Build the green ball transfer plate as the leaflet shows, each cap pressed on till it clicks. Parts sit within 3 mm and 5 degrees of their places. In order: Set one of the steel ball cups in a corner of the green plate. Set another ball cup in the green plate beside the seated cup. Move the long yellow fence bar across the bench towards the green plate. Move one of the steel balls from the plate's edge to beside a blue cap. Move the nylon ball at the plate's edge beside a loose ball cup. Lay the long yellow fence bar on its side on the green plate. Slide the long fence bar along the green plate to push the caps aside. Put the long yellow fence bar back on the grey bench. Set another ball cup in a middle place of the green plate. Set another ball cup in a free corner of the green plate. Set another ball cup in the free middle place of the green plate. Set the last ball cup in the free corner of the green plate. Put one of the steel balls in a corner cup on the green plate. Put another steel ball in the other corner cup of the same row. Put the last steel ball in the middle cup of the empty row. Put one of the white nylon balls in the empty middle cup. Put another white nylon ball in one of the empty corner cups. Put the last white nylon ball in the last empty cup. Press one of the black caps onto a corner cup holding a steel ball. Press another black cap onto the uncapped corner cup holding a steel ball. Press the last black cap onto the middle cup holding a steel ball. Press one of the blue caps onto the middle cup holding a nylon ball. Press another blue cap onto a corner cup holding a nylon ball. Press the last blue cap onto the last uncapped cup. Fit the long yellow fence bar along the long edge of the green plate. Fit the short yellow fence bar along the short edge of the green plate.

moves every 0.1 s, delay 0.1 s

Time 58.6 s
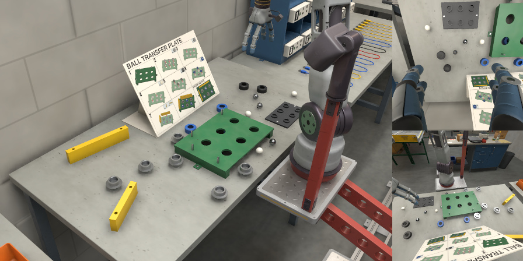C535 R564653622500600501437500423126t518426647i518574647m482574647r482426647e594567536

hold
B500500503
B500500512
B500500525
B500500538
B500499549
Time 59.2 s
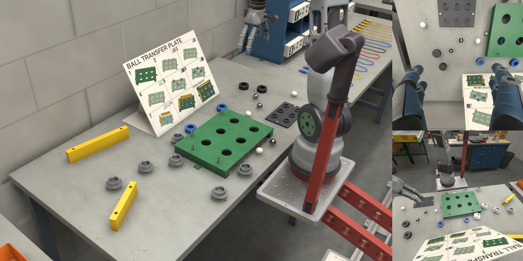C535 R554653616500600500442500419126t518426647i518574647m482574647r482426647e590567531

B500499559
B500499568
B500500575
B500500579
B500499581
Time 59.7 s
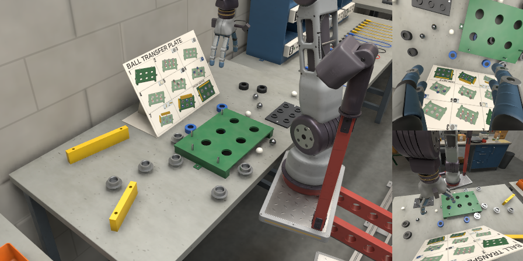C535 R521653585500600500463500407126t518426647i518574647m482574647r482426647e575567512

B500499582
B499499580
B499500577
B500499571
B500499563
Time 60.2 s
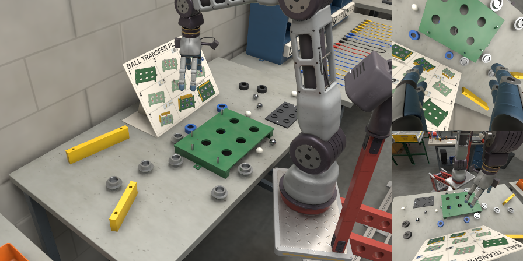C535 R493653542500600501490501400126t518426647i518574647m482574647r482426647e565567487

B500500553
B500500543
B500500531
B500500518
hold
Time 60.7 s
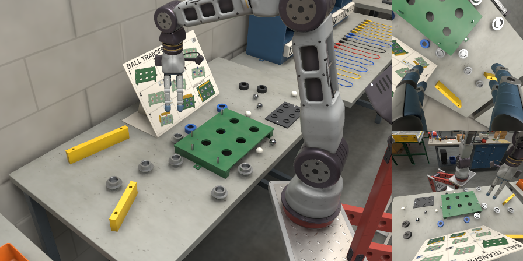C535 R483653518500600501504501400126t518426647i518574647m482574647r482426647e563567473

hold
hold
hold
R495507497500504500500t500501500i500499500m500499500r500501500
R490516494500508500500t500504500i500496500m500496500r500504500
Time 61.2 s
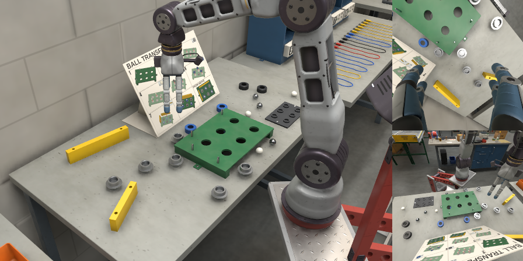C535 R483653517500600500502500400126t518426647i518574647m482574647r482426647e562567473

R482531490500513500500t500508500i500492500m500492500r500508500
R477541487500517500500t500510500i500490500m500490500r500510500
R474550485500520500500t500510500i500490500m500489500r500511500
R474550485500520500500t500508500i500490500m500490500r500511500
R474550485500520500500t500506500i500489500m500489500r500511500
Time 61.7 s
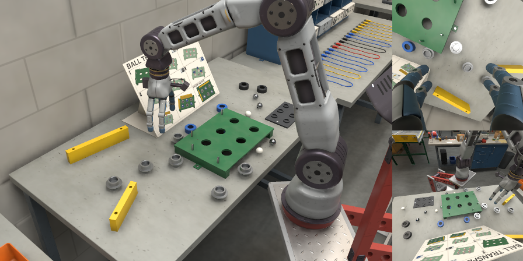C535 R470677510500600500470500405102t518441647i518559647m482558647r482442647e549571476

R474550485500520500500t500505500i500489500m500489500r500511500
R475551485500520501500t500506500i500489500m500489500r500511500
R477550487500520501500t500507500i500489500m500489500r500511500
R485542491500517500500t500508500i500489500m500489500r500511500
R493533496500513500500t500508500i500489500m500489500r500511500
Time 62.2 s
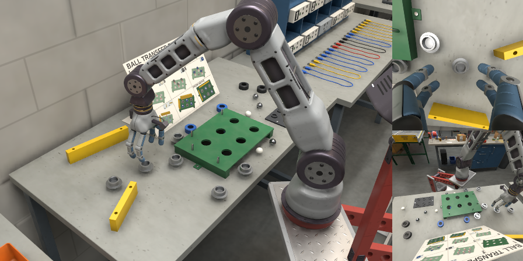C535 R459699504501600500442501419078t518449647i518544647m482544647r482457647e531581479

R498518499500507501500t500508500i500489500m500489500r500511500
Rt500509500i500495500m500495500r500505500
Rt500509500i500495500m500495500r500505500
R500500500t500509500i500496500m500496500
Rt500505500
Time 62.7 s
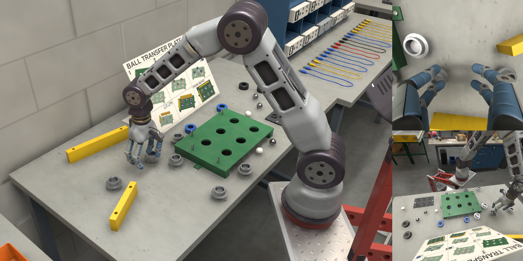C535 R459704504500600500437500422053t518464647i518533647m482533647r482467647e528583480

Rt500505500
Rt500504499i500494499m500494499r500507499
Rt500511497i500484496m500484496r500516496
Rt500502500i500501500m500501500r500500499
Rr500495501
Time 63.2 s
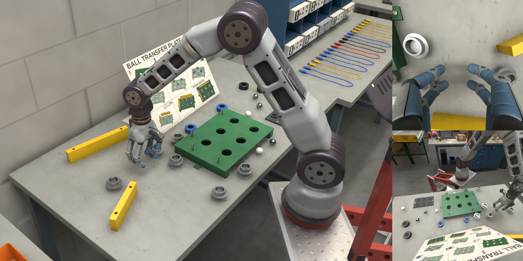C535 R459704504500600500437500422034t518473645i518523645m482522645r482477645e528583480

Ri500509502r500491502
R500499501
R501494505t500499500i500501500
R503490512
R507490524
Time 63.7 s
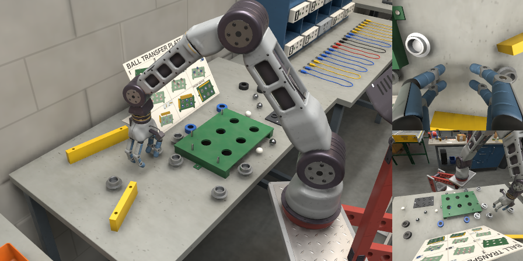C535 R459702506500600500437500422047t518469647i518531647m482531647r482469647e530582480

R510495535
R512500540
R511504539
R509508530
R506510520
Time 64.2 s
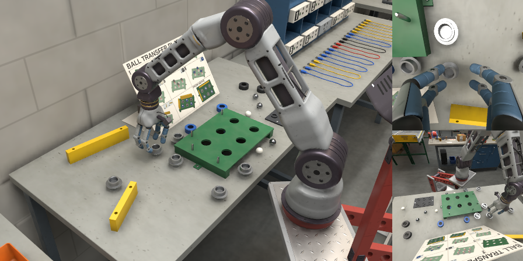C535 R465702524500600500437500422047t518469647i518531647m482531647r482469647e531583489

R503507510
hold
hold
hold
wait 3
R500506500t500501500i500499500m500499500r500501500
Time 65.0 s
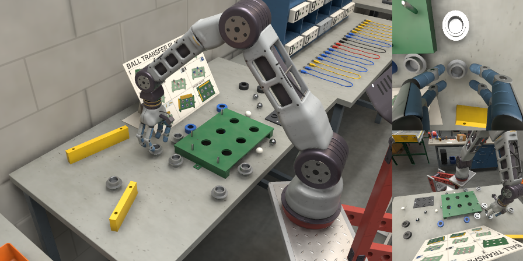C535 R465704527500600500437500422047t518469647i518531647m482531647r482469647e531584490

R500511500t500507499i500490498m500490498r500510498
R500515500t500502500i500498500m500498500r500502500
R500513500t500506499i500492499m500492499r500508499
R500511500t500499501i500503501m500502501r500498501
R500507500t500499500
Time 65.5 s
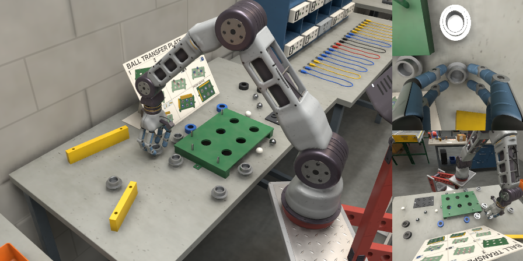C535 R465710527500600500437500422035t518474646i518525646m482525646r482475646e528587492

hold
R500501500m500502500r500498500
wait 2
Rt500501500i500498500m500498500r500502500
Rt500505500i500494500m500494500r500506500
Rt500508500i500491500m500491500r500509500
Rt500510500i500494500m500495500r500505500
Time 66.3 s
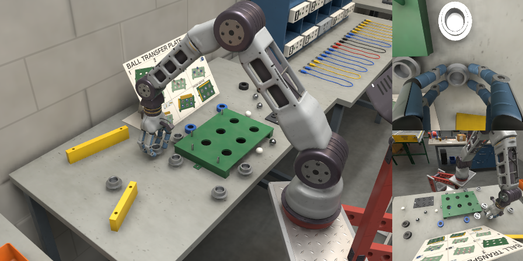C535 R465711527500600500437500422036t518474647i518526647m482525647r482475647e528587492

Rt500501500i500498500m500499500r500501500
Rt500504498i500490497m500491497r500508497
R500500500
R502491500t500506498i500489497m500490497r500510497
R505481501t500506499i500489497m500490497r500512497
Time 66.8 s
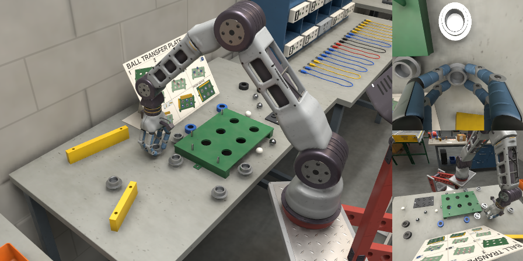C535 R466710527500600500437500422027t519479646i518522647m482520646r482478646e529586492

R517472503t500507498i500487496m500489496r500513496
R530471505t500508498i500486495m500487496r500515496
R543476506t500509498i500485495m500486496r500516495
R549486506t500510497i500483494m500485495r500517494
R553493507t500511496i500482493m500483494r500519493
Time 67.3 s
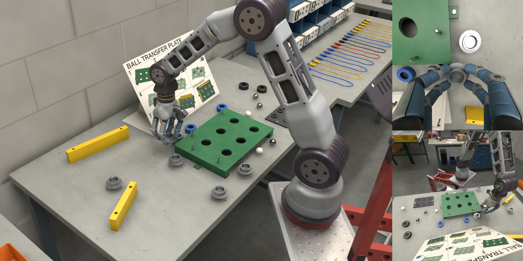C535 R482698529500600500437500422026t519479646i518521647m482520646r482478647e543577488

R553497507i500481493m500482493r500520493
R552500507t499512495i500479492m500481492r500521492
R549502507t499513495i500478491m500480492r500523491
R539504506t499514494i500477490m500478491r500524490
R528506504t499515494i500475490m500477490r500525490
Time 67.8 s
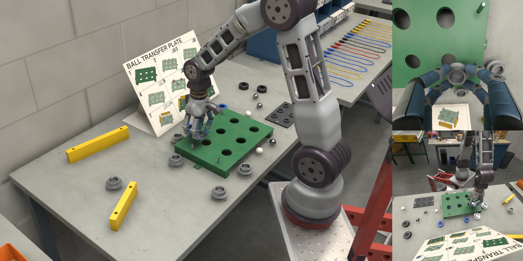C535 R507699532499600500437500422026t519479646i518522647m482520646r482478647e557571486

R514505501t499516494i500474489m500476490r500526489
R505501500t499517493i500473488m500475489r500528488
Rt499518493i500472488m500473488r500529488
Rt499519492i500470487m500472487r500530487
Rt499520492i500469486m500471487r500531486
R500500500t499520491i500468485m500470485r500532485
Rt499521491i500467484m500469485r500533484
Rt499522490i500466483m500468483r500534483
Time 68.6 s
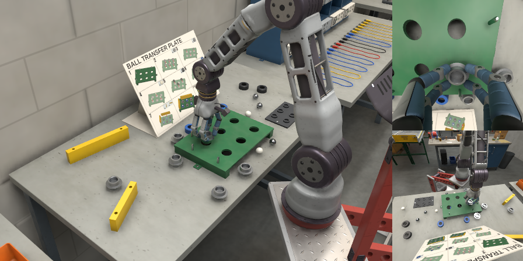C535 R511700532500600500437500422026t519479646i518522647m482520647r482478647e559570487

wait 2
R499500500
R498502501
R498504501
R499507500
R500510499
R500512500
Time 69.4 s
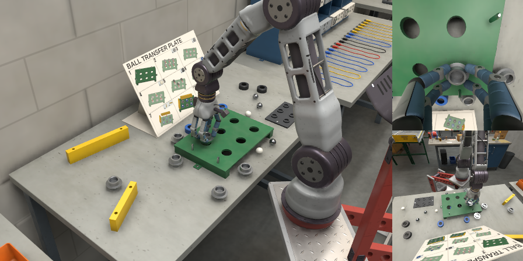C535 R510702533500600500437500422026t519479646i518522647m482520647r482478647e557572488

R500510500
R500507500
hold
hold
hold
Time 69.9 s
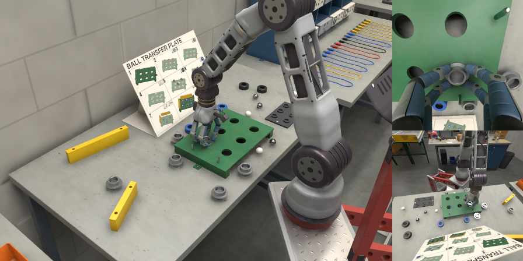C535 R510706533500600501437501422026t519480646i518522647m482520647r482478647e555572490

R500502500t499519492i500469486m500471486r500531486
Rt499508497i500484494m500486494r500516494
R500501500t499494500i500503499m500505499r500497499
Rt499489501i500510500m500512500r500491500
Rt499487501i500512500m500514500r500489500
Rt500492501i500510501m500510501
Rt500498500i500505500m500504500r500496500
hold
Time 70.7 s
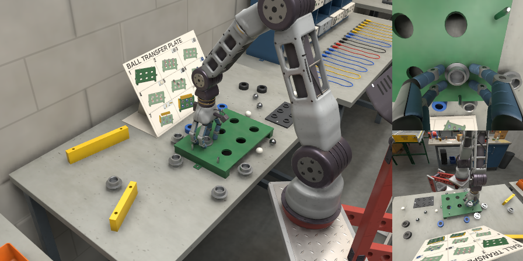C535 R510706533500600500437500422048t518468647i518532647m482532646r482468647e555573490

hold
Ri500499500m500499500
R500494500
R500483500
R493477495
R479477487
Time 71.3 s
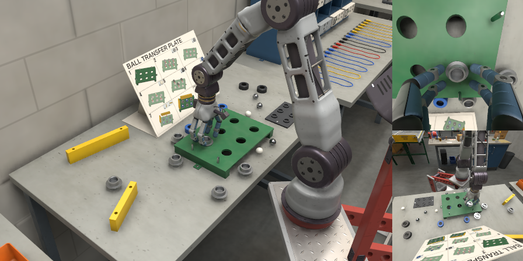C535 R509701532500600500437500422047t518468647i518532647m482531646r482468647e558571487

R466484478
R459492473
R455499470
R454501470
R454501469
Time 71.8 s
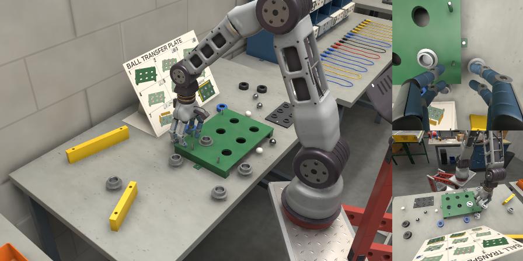C535 R489696519500600501437501422047t518468647i518532647m482531646r482468647e550572482

R454500470
R454500470
R454501470
R454501469
R454502470
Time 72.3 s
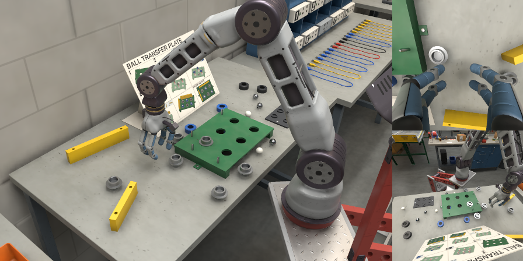C535 R465697503500600500437501422047t518468647i518532647m482531646r482468647e536578478

R454503470
R454505470
R455507470
R457511472
R464516477
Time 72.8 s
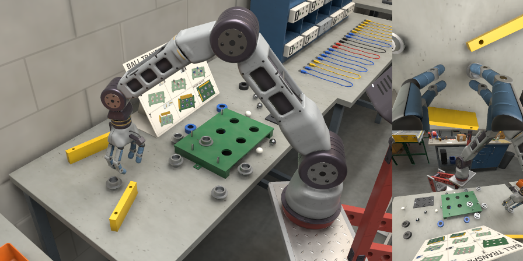C535 R442699488500600500437501422047t518468647i518532647m482531646r482468647e520588472

R475519484
R487516491
R495508497
hold
hold
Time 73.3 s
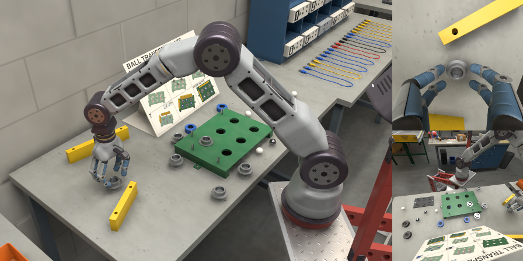C535 R435705484500600500437500422047t518468647i518532647m482531646r482468647e514593471

hold
R500500500
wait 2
R501505500t500503500i500497500m500497500r500503500
R502509500t500506499i500492499m500492499r500508499
R502513500t500502500i500499500m500499500r500501500
R501512500500501500500t500503499i500496499m500497499r500503499
R500509500t500499500i500502500m500502500r500499500
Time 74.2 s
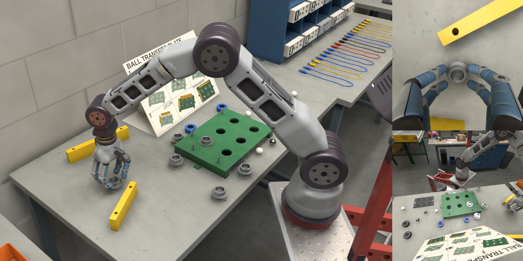C535 R435709484500600500437500422039t518472646i518527646m482527646r482472646e512595471

hold
Rm500502501
Rm500501501
Rt500501501i500499501m500500501r500501501
Rt500505500i500495500m500495500r500504500
Rt500508500i500492500m500492500r500508500
Rt500505500m500490500r500507500
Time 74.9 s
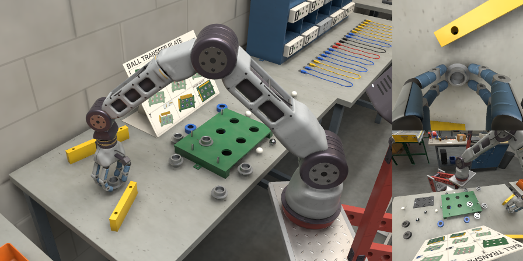C535 R435711484500600500436500423036t518474647i518526647m482527647r482474646e512595471

Rt500499500m500495500
Rt500504499i500495499m500495499r500505499
R501500500t500508498i500490497m500490497r500510497
R503491501t500510497i500489496m500489496r500511496
R508480503t500508498i500488496m500488496r500512496
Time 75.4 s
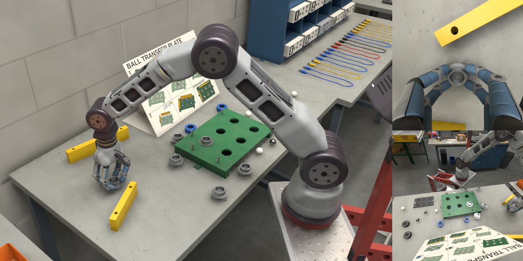C535 R435710484500600500436500423026t518480646i518522646m482521647r482478647e513594471

R522473509t500508497i500487495m500487495r500514495
R537474514t500509497i500485495m500486495r500515495
R547480518t500510496i500484494m500485494r500516494
R551486519t500511496i500483494m500483494r500518494
R553492521t500512496i500481493m500482493r500519493
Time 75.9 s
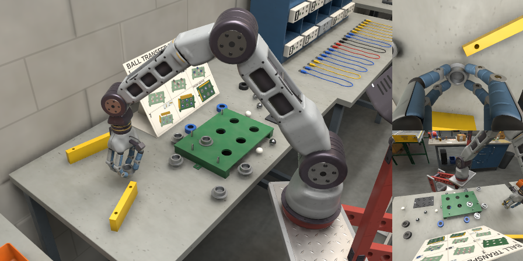C535 R451699490500600500436500423026t519480646i518522646m482521647r482478647e529582473

R554494521t500513495i500480492m500481492r500520492
R553497520t500514495i500479492m500479492r500522492
R553498520i500477491m500478491r500523491
R553499520t499515494i500476490m500477490r500524490
R554499521t499516493i500475489m500476489r500525489
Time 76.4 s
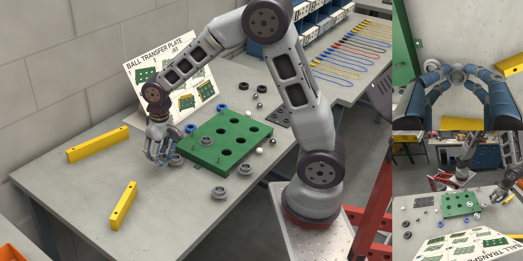C535 R479698500499600500437500423026t519480646i518522646m482520647r482478647e547572475

R553499521t499517493i500474489m500475489r500527489
R553499520t499518493i500472488m500473488r500528488
R553499520t499519492i500471487m500472487r500529487
R554500520i500470486m500471486r500530486
R553501520t499520491i500469485m500470485r500531485
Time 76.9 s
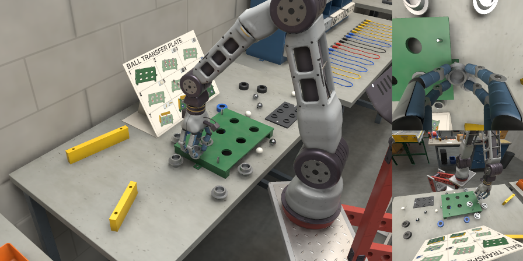C535 R506698510499600500436500423026t519480646i518522646m482520647r482478647e563567476

R550502519t499521491i500468485m500469485r500533485
R540504516
R530505512
R516504506
hold
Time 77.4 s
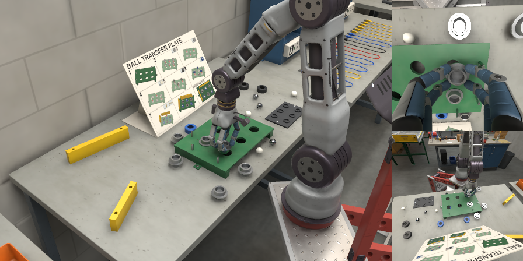C535 R527700518500600500436500423026t519480646i518522646m482520647r482478647e571565476

R500500500
hold
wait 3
R500500500
R501501500
R501504500
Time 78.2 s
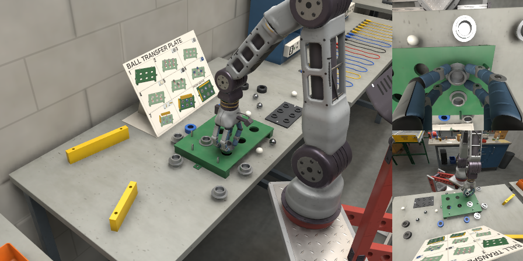C535 R528700518500600500436500423026t519480646i518522646m482520647r482478647e571565476

R500506500
R500509500
R500511500
R500510500
R500507500
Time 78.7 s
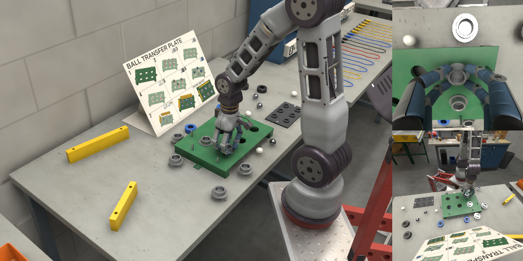C535 R528705518500600500436500423026t519480646i518522646m482520647r482478647e567567479

hold
R500501500
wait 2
Rr500532485
Rt499514494i500476490m500477490r500524490
Rt499500499i500494497m500495497r500506497
Rt499491501i500507500m500508500r500494500
R500499500t499489501i500509500m500510500r500491500
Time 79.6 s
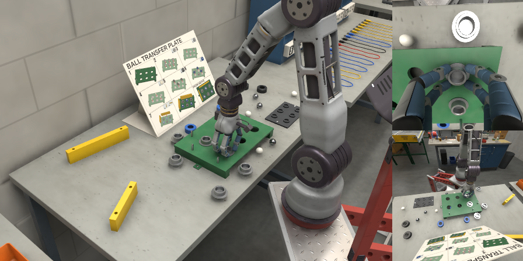C535 R528706518500600500436500423026t519480646i518522646m482520646r482478647e567567480

Rt499489501i500510501m500512501r500490500
Rt500496500i500505500m500506500r500495500
Ri500501500m500502500
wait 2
R500498500
R500490500500501500500
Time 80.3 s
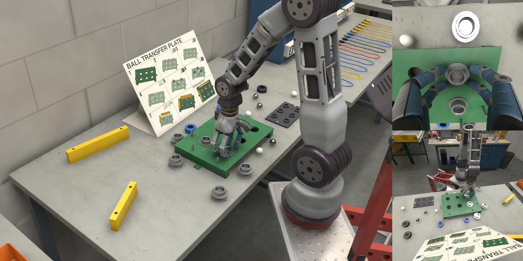C535 R528706519500600500436500423044t519470647i518530646m482531646r482469646e567567479

R499482500500503500500
R495481500500510500500
R488486501500517500500
R479490502500520500500
R471492504500520500500
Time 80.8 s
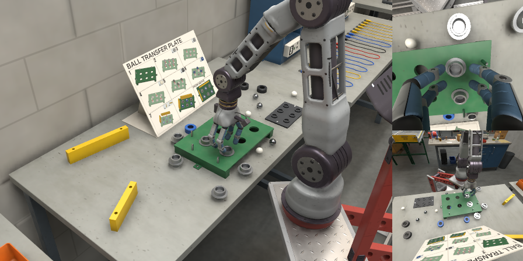C535 R525698519500600500424500434044t519470647i518530646m482531646r482469646e570565476

R461494505500520500500
R453495506500520500500
R446496507500519500500
R443497507500518500500
R442499507500516501500
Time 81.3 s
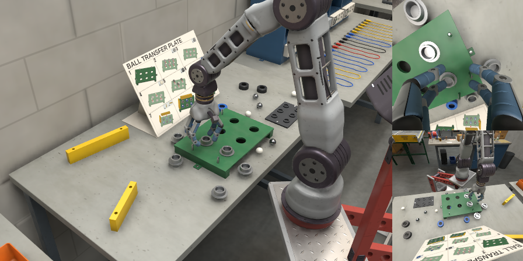C535 R502695522501600500407501464044t519470647i518530646m482531646r482469646e556570481

R443500507500516501500
R446500507500517501500
R448500506500519500500
R449500506500520501500
R449501506500520501500
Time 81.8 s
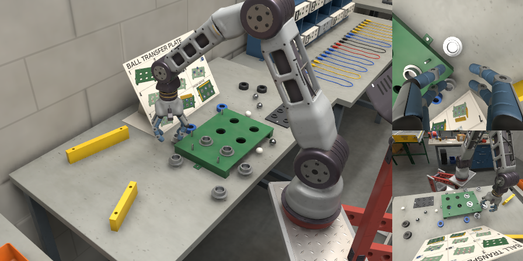C535 R474695525501600500400501495044t519470647i518530646m482531646r482469646e538579487

R449501506500519501500
R448501506500519500500
R446501506500518500500
R443501507500516501500
R442503507500516501500
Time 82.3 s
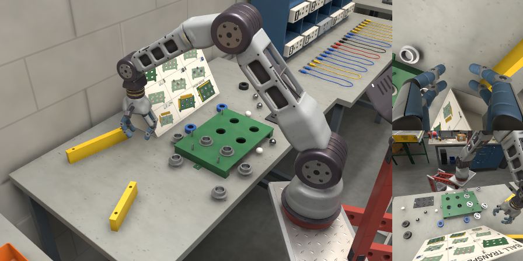C535 R447695528501600500404501528044t519470647i518530646m482531646r482469646e520593492

R443504507501517501500
R447505507501519500500
R452506506500520501500
R461508505500520501500
R470508504500520501500
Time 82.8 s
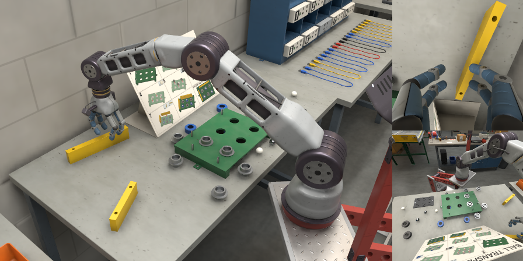C535 R420697532501600499418501557044t519470647i518530646m482531646r482469646e503616496

R480509502501519500500
R489509501501517500500
R495505500500510501500
R499502501500504501500
hold
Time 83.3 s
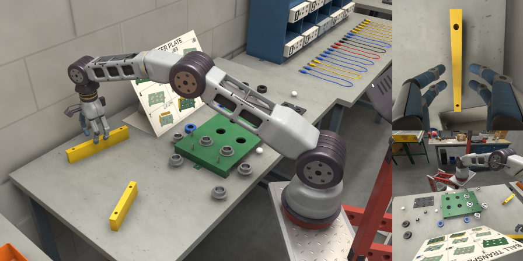C535 R413701533500600500436500577044t519470647i518530646m482531646r482469646e498624496

hold
hold
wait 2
R500506499t500503500i500497500m500497500r500503500
R500512498t500505500i500496500m500495500r500505500
R500517498t500505500i500495500
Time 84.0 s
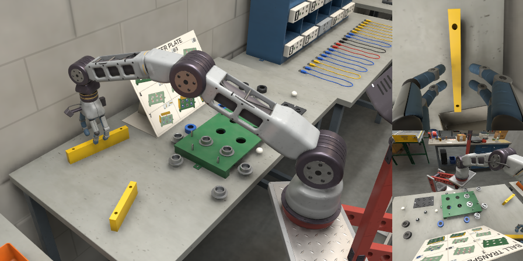C535 R413702533500600500436500577042t519471647i518529646m482529646r482471646e498624496

R500517499t500505500i500496500m500495500r500505500
R500513500t500505500i500496500m500495500r500505500
R500509500t500501500i500499500m500499500r500501500
Rt500508498i500488497m500489497r500511497
Rt500501500i500499500m500499500r500501500
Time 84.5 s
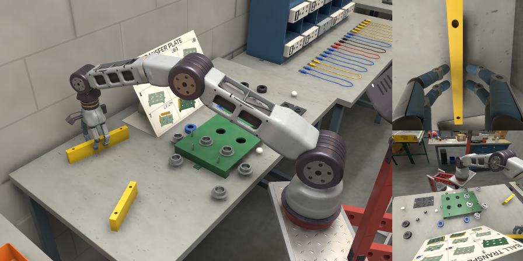C535 R413709532500600500436500577030t519478647i518524646m482523646r482477646e497626497

Rt500503499i500496499m500496499r500505499
Rt500497501i500503502m500503502r500497502
Rt500500501i500501501m500501501r500499501
Rt500503501i500497501m500497501r500503501
Rr500505500
Rt500505500i500495500m500495500r500505500
